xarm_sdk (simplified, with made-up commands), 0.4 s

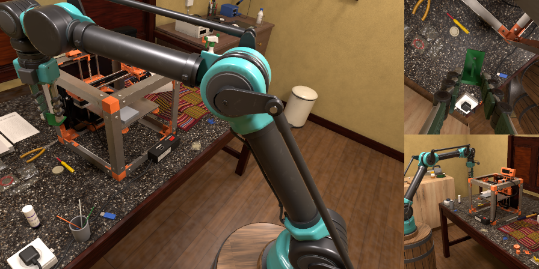R 594 637 315, 0 0 -100, -26 -97 0, 29. Camera -50 359 778, 75 -19 -63, -15 -98 12
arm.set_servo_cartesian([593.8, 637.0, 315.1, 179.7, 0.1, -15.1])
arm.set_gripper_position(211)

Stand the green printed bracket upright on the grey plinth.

arm.set_servo_cartesian([624.9, 603.0, 399.2, 179.8, 0.1, -4.4])
arm.set_gripper_position(139)
